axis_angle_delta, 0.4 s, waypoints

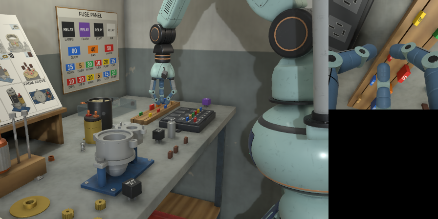R 442 -173 69, 0 0 -100, 100 0 0, 20, tips 0 -18 146, 15 9 147, -15 9 147. Base. Camera -36 836 329, 41 -88 -26, -91 -42 0

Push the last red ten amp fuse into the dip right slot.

position: 2.6 -1.5 -1.2; rotation: -0.65 -0.28 0.71 0.7; gripper: 2.0; thumb: 0.0 0.0 0.0; index: 0.0 0.0 0.0; middle: 0.0 0.0 0.0
